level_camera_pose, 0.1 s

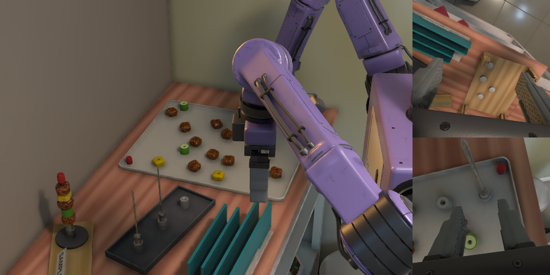R 196 990 1581, 21 84 50, 92 0 -38, 42. L 73 687 903, 0 100 0, -11 0 -99, 94. Base. Camera 1089, -1 56 83, 100 3 0
R549747645521584550592500462042 L518672476500600500489500401094 B500500500

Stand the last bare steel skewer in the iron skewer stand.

R552750649525583549590500456042
